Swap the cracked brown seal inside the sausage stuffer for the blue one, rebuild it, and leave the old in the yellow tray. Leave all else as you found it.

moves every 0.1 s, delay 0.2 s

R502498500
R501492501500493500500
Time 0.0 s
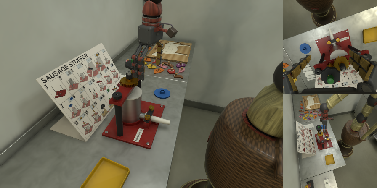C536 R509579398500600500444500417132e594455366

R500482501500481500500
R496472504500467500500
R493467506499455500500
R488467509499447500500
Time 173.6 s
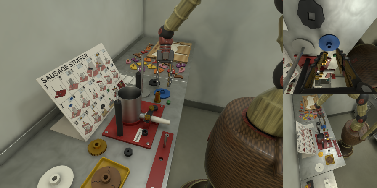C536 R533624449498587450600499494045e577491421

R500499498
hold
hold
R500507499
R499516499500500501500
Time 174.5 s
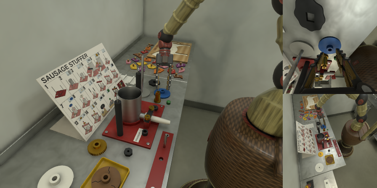C536 R533631449497586450600500494045e575495424

R500498499
hold
hold
R500498499500500500470
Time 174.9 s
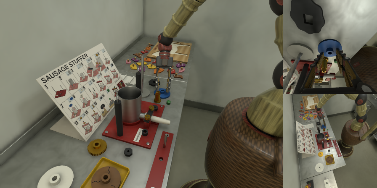C536 R533633449497587450600500494045e575496424

hold
hold
hold
hold
hold
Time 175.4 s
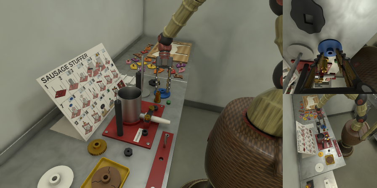C536 R533633449497586450600500494041e575496424

hold
hold
hold
hold
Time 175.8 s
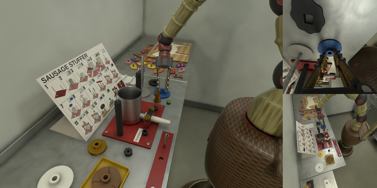C536 R533633449497586450600500494027e575496424

R500491499
R500479499
R500463499501501500500
R500449499500503500500
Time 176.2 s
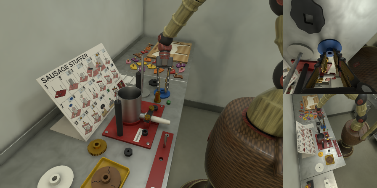C536 R533632449497586450600500494026e575495424

R498441498500504500500
R496439499499505500500
R494439499499505499500
R492439500499506499500
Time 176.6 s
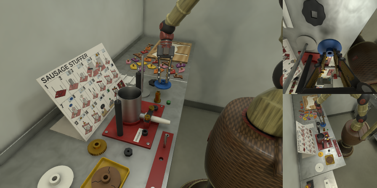C536 R532614449495587451600501491026e580485417

R488439500499506500500
R485441499499506500500
R480443498499505500500
R473446498500505500500
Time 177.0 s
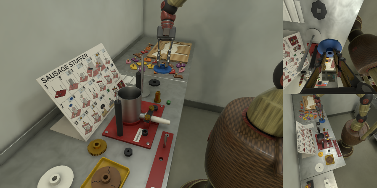C536 R528587449491587451598500482026e586472407

R464453498500505500500
R457461498499506500500
R458478498499505500500
R465497498500504501500
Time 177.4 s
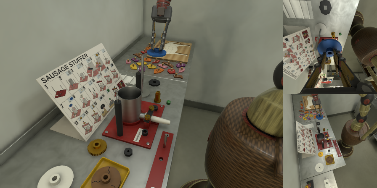C536 R519569448488587452597500475026e585469403

R477515498
R489522499500502501500
R498520499
R502511499
